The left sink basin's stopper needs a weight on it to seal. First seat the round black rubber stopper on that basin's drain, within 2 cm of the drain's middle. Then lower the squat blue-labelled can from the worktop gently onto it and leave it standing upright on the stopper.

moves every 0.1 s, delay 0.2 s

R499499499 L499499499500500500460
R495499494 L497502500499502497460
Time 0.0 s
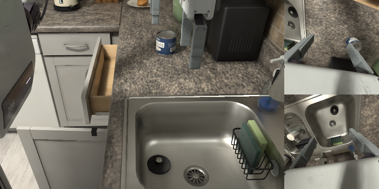C535 R527565379500600500496500600104e470485337 L511576474500600500497500600104e449494475

R490499488 L494507502498506492460
R481499477 L491511503497510487460
R471499467 L490512503497511485460
R465498457 L490512502497512484461
R462499451 L490513501497512484500
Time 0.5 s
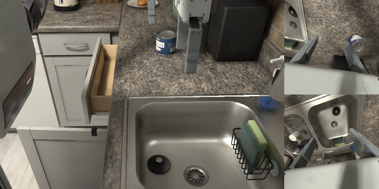C535 R523565373500600500496500600104e468482333 L510579475511599496506503600074e442498483

R462499450e481487450 L490514500496513484500
R462500451e484493446 L490516500496513484500
R467499458e485497454 L490516499497512486500
R474500467e485498467 L490516498498511488500
R480499475e485497479 L490515497498510490500e492581519
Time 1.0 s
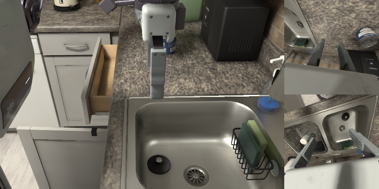C535 R507565353500600500497500600104e458474308 L506585476534593486526505597040e422518500

R486500482e489497488 L493513494499509492500e500567512
R492500490 L496510493501507496500e499530505
R496500494 L494508494502505498500e489498501
R497499494 L492509494501504499500e486491499
R496499495 L493508493500504498500e486489498
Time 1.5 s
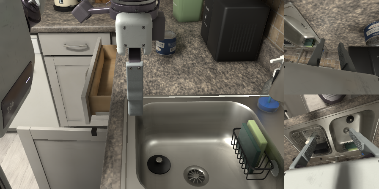C535 R498565342500600500496500600104e451473297 L503593474545586478543501590040e417547508

R496499496 L493510494500504499500
R496500497 L495508494500504498500
R497500496 L495508494500504498500
L496513483502509499500
R498499497 L497520468505514500500
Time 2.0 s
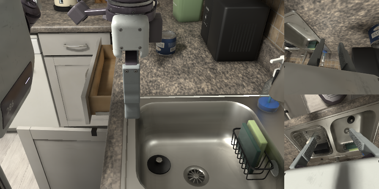C535 R497565340500600500496500600104e450473295 L500597471546585475549499587040e410542507

L500522459506517501500
L503517460506516501500e552551501
L505512463506514502500e554539496
L506509467506512502500e549518493
L505506471505511502500e541500493
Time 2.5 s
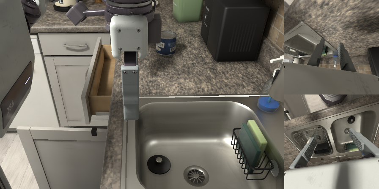C535 R497565339500600500497500600104e450473295 L500606456539587471567494574040e421554508

Re502500501 L504505473505510502500e535493492
L505507470506511503500e540489489
Re502502501 L507509463507514504500e552485482
Re499500503 L509510457509516505500e561482474
L510511454510517506500e565480467
